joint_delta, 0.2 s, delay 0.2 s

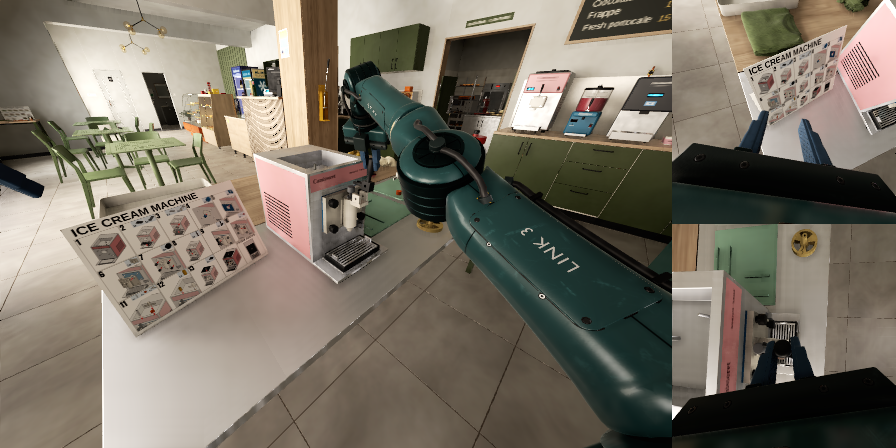R joints 109 -4 -117 2 -80 89 48, 697 -239 364, 34 -29 -89, -70 -71 -4, 20. L joints 147 68 -120 100 -86 76 30, 510 380 412, 64 0 -77, 0 -100 0, 43. Torso joints 378. Base. Camera 118 -19 531, 85 -18 -50, -20 -98 0

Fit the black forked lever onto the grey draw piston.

R540601561749402487634480 L500501500499500500499500 B500500500
